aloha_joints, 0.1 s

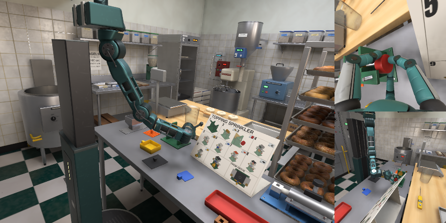R joints 50 21 51 89 -84 64, 522 -191 91, 66 34 -67, -49 -48 -73, 27, tips 0 -31 152, 2 1 150, -27 16 151. Torso joints 837. Base. Camera -368 -886 634, 65 69 -32, 74 -67 6
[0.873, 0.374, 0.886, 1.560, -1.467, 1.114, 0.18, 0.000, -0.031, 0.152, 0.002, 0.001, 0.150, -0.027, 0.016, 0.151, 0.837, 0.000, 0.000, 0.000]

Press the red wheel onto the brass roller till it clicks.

[0.863, 0.378, 0.887, 1.564, -1.458, 1.118, 0.07, 0.000, -0.008, 0.141, -0.013, -0.010, 0.138, -0.003, -0.004, 0.137, 0.837, 0.000, 0.000, -0.001]
